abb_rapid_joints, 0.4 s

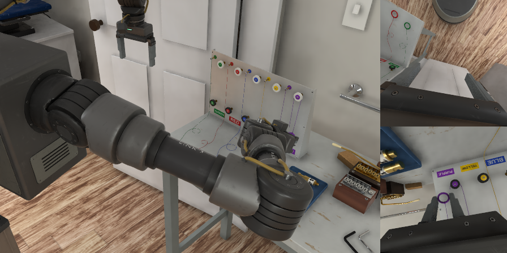R joints 12 79 -30 115 -10 -45 93, 559 -547 100, 85 -24 -47, 27 96 0, 28. L joints 114 -7 -104 67 -84 29 162, 556 -11 226, 0 0 -100, 0 100 0, 110. Torso joints 678. Camera -332 -714 739, 71 40 -58, 50 -87 1
T_ROB_R: MoveAbsJ [11.6,79.2,-30.4,115.1,-9.8,-45.4,93.0], vmax, fine, tool0;
T_ROB_R: g_MoveTo 28.4;
T_ROB_L: MoveAbsJ [114.4,-6.7,-104.5,67.3,-83.7,28.9,162.5], vmax, fine, tool0;
T_ROB_L: g_MoveTo 110.0;
Set_torso [677.5];

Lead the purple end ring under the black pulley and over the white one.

T_ROB_R: MoveAbsJ [11.6,79.3,-30.4,115.2,-9.8,-45.3,93.1], vmax, fine, tool0;
T_ROB_R: g_MoveTo 41.4;
